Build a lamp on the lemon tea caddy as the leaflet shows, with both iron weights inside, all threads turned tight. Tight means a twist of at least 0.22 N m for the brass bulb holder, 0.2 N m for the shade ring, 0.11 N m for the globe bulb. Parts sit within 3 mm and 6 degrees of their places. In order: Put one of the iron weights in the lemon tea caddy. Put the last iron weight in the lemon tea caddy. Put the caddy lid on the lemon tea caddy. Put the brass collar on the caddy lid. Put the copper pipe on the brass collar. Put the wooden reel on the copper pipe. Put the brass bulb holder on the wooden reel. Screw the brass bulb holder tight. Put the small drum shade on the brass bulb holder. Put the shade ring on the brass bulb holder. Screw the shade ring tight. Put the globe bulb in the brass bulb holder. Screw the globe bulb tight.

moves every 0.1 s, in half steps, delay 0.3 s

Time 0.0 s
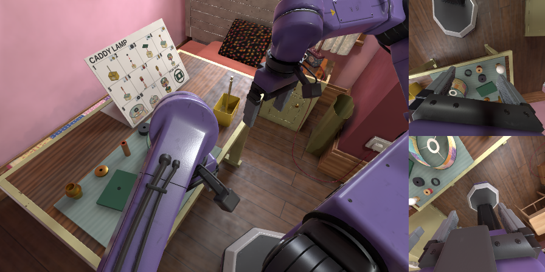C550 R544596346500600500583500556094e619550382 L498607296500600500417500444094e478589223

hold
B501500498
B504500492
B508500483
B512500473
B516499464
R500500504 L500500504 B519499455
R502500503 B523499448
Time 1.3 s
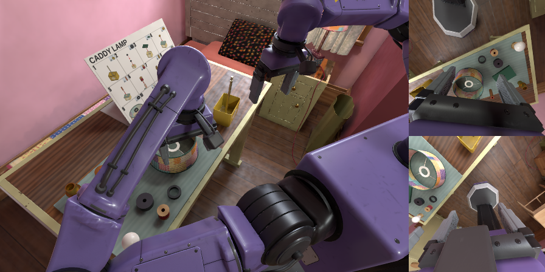C550 R554596370500600500593500536094e635550389 L498607331500600500407500464094e463588265

B538497415
R503500501 B539497414
B540497411
B541496409
B541496409
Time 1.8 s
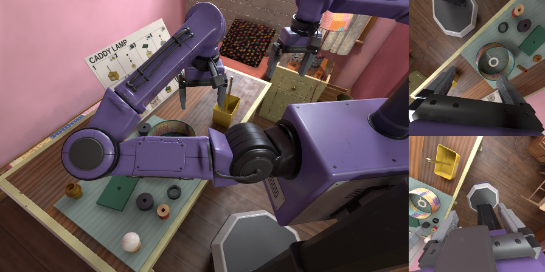C550 R574596397500600500600500508094e657550391 L509607375500600500400500492094e456588321

B540496411
B538497415
B537497418
B536497421
B534497424
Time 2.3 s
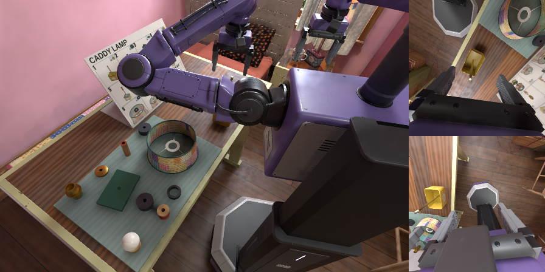C550 R603596418500600500597500477094e681550387 L535608418500600500403500523094e468588382

B532497430
B529498437
B525498445
B522498452
B518499458
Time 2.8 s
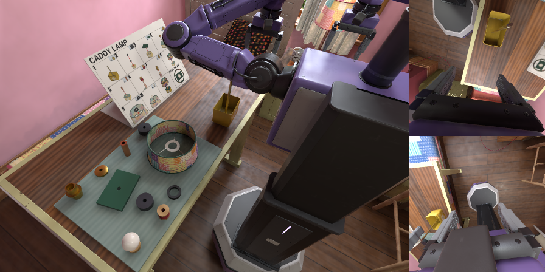C550 R632596428500600500588500453094e699550378 L566608445500600500412500547094e492588428

B515499467
R497500499 B510499476
L496500498 B507499484
hold
B500499501
